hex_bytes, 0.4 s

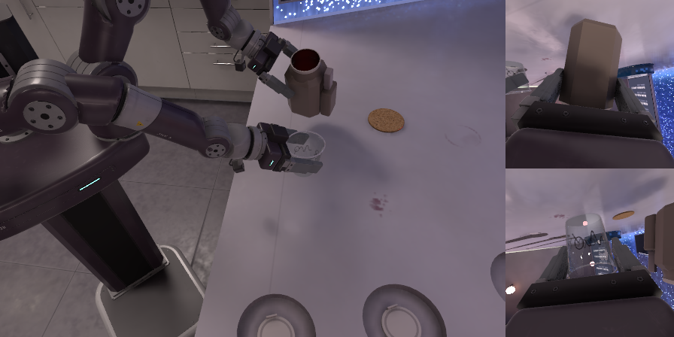R 88 556 508, 86 46 21, -23 -1 97, 77. L 80 519 733, 78 58 -24, 46 -28 84, 92. Camera 683, -5 76 64, 100 6 0

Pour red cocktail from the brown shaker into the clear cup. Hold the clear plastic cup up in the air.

7C38BC7A37C98057DF39C4D36C4A7788F743AC821C
